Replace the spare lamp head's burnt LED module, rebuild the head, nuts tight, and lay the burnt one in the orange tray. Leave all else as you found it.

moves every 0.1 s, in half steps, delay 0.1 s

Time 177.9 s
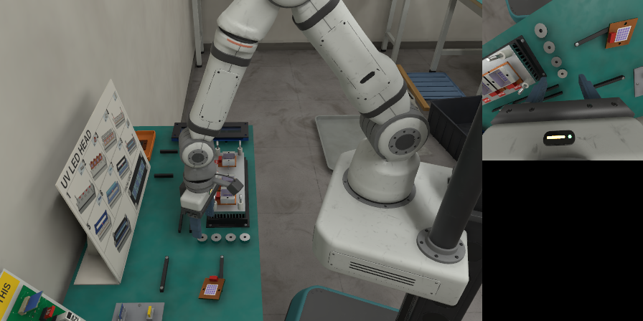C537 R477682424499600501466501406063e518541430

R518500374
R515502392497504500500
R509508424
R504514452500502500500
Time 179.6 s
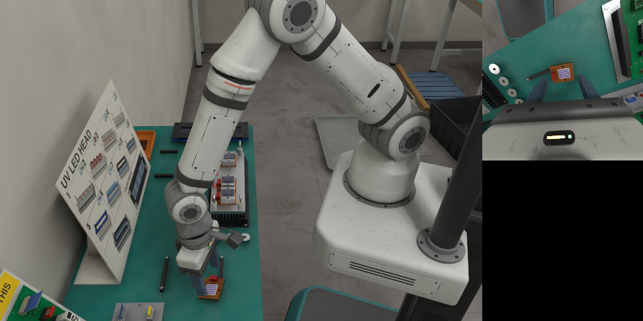C537 R481687392515599499470504405063e514549411

R507530502501494492500
R508534501500498497500
R507530499
R504520499
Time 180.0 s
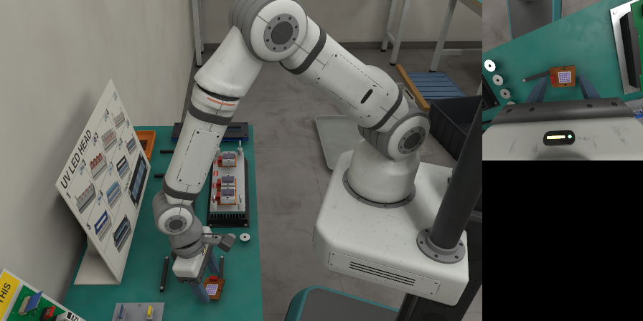C537 R482693392524597501476506403063e508555409

R503510500
hold
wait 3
R500500500500500500496
hold
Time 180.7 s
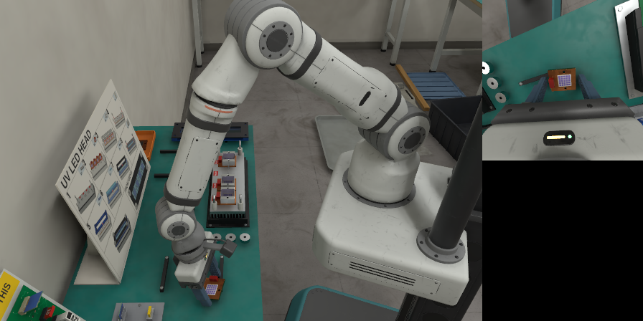C537 R482696392524597501476506403063e507556409

R500500500500500500496
R500500500500500500496
hold
R500500500500500500496
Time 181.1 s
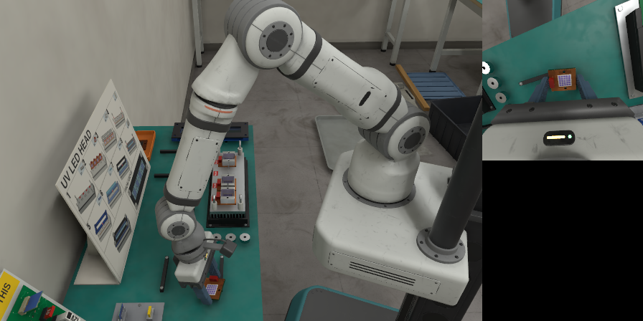C537 R482696392524597501476507403056e507556409

hold
R500500500500500500496
hold
R500500500500500500496
R500494500500500500505
R500482500
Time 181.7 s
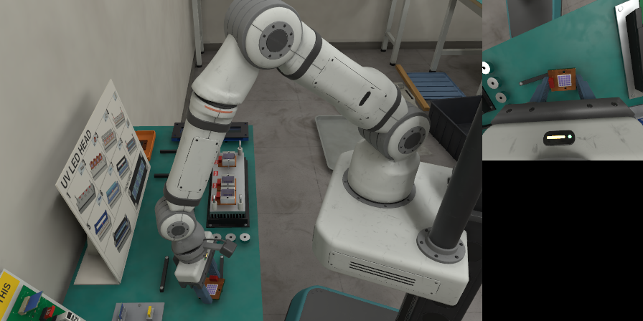C537 R482696392524597501476507403052e507556409

R500458500
R500432500
R501414507500496500500
R503410521498488501500
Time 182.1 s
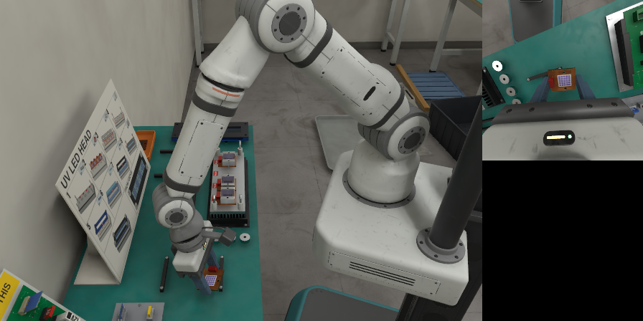C537 R482685392524597501477506403051e511551411

R504422547500474503500
R507446579500456506500
R509472606498440507500
R512488627497426508500
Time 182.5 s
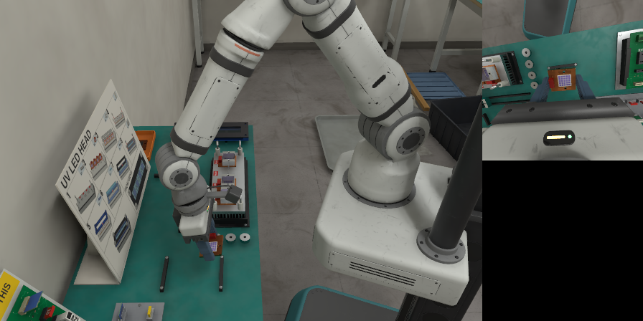C537 R483672402521598504495505400051e522540418

R512498637498418510500
R512500640495416510500
R512500640494416508500
R512500643492416507500
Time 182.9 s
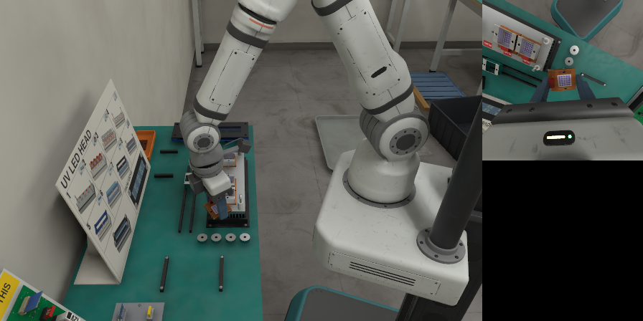C537 R485670433509599509556503417051e527534431

R511500638491418505500
R512500630493422504500
R511500623491426502500
R510500616493432501500
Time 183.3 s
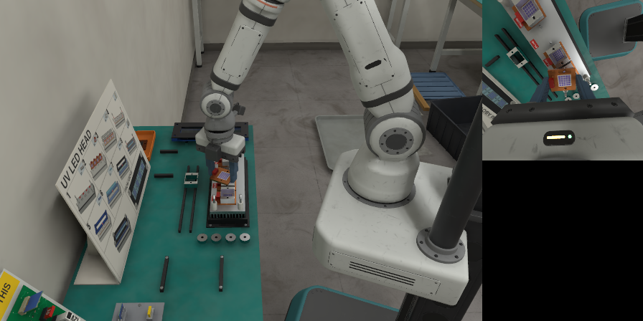C537 R487670461501600505592501461051e532532447

R508502601494442500500
R506510571494458500500
R502520543497476500500
R500534518500490500500
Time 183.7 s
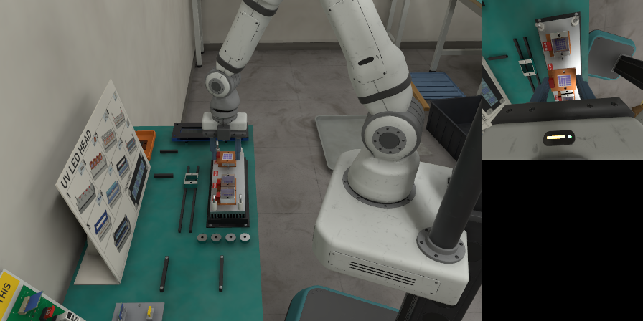C537 R489672479500600500600500498051e532533459

R500538506
R500532500
R500520500
R500508500
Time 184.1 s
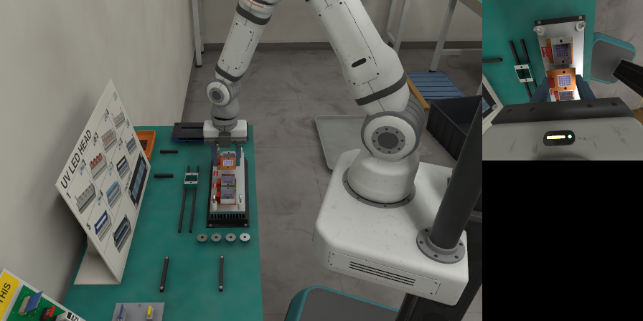C537 R489678481500600500600500500051e527537463

hold
hold
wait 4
R500508500
R500516500
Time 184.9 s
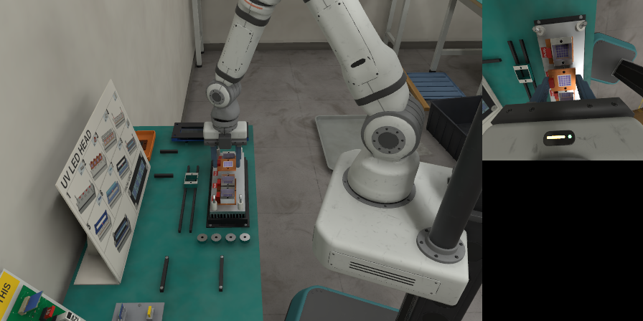C537 R489680481500600500600500500051e526538464

R500520500
R500514500
R500508500
R500502500
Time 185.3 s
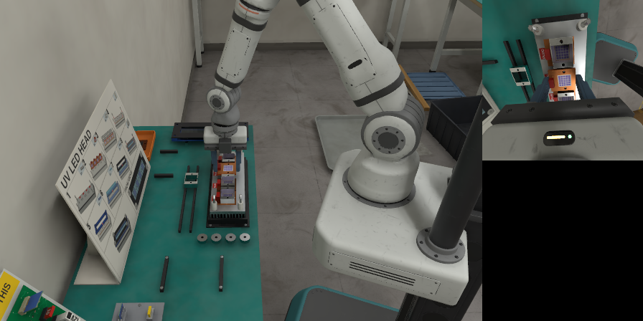C537 R489683481500600500600500500051e524540465

hold
hold
R500506500
R500512500
R500514500
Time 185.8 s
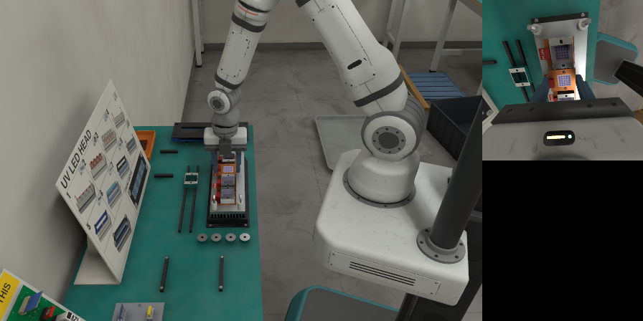C537 R489685481500600500600500500051e523541465

R500512500
hold
hold
R500500500500500500511
R500498500
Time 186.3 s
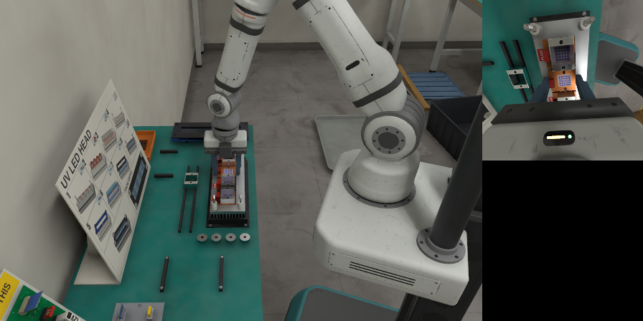C537 R489686481500600500600500500052e521542466

hold
R500494500
R502482499
R502470499
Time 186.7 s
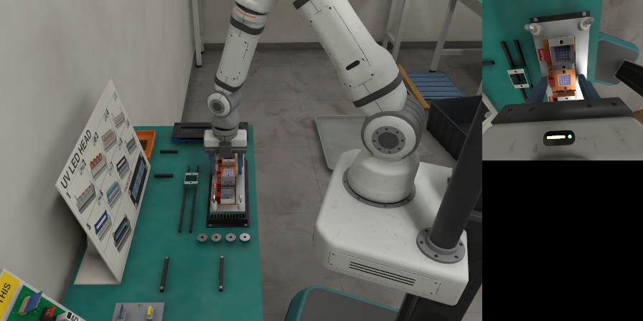C537 R489685481500600500600500500063e522542466

R502466499
R497468500
R487480500
R472492501
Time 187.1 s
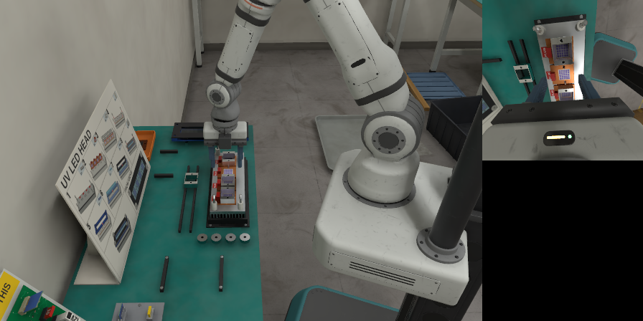C537 R488679481500600500600500500063e526538463

R446500502
R423504503
R412514502
R413526501
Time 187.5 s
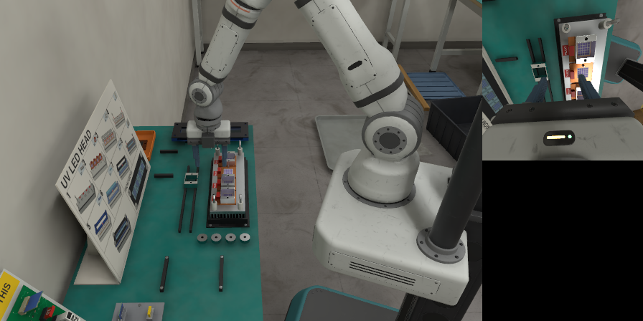C537 R476679481500600500600500500063e522541463

R435532501
R460530500
R483518499
R494506500
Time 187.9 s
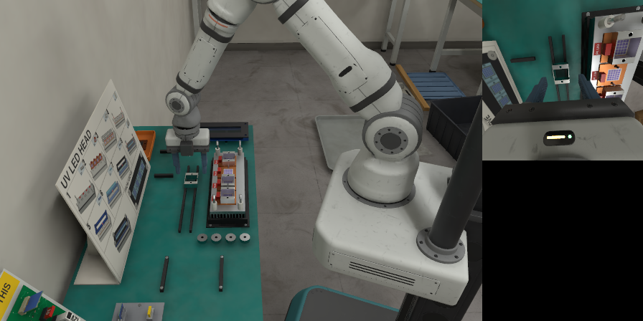C537 R463685481500600500600500500063e512549464

hold
hold
hold
R501514502500498500496
R503528503
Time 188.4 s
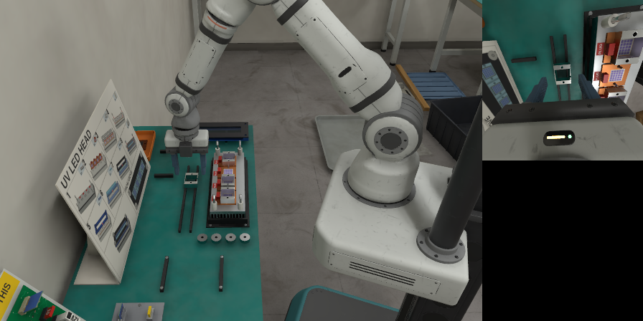C537 R463686481500600500600500500063e511550464

R501532502500500500496
R500524500500500500496
R500514500
R500506500500500500496
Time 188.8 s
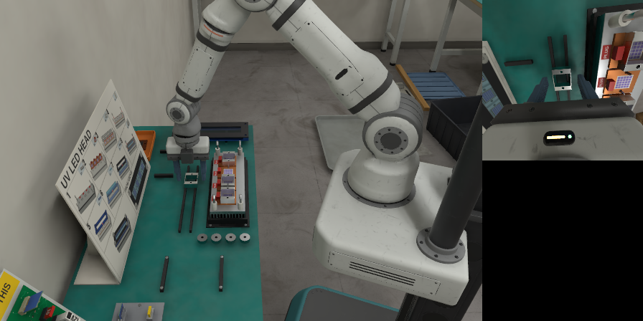C537 R463692481500600500600500501057e508553465

R500500500500500500496
hold
R500498500500500500496
R500500500500500500496
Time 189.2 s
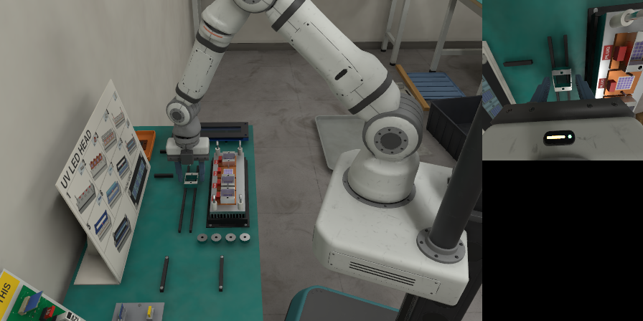C537 R463692481500600500600500501051e508554465

hold
hold
hold
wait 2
R500500500500500500496
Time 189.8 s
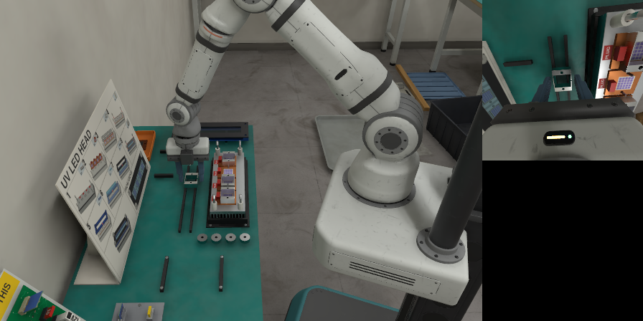C537 R463692481500600500600500501047e508554465

hold
R498498501500500500496
hold
R500500500500500500496
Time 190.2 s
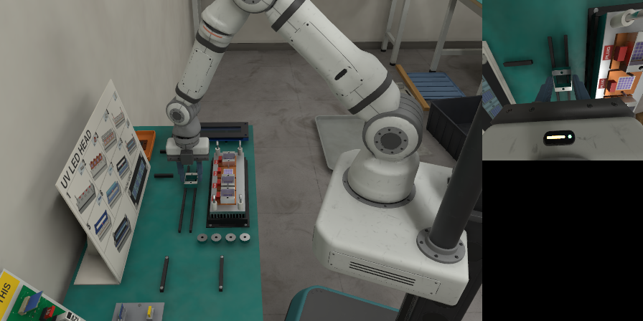C537 R463692481500600500600500501039e508554465

hold
R500500500500500500496
hold
R500500500500500500496
R500500500500500500505
R500492500
R500480500
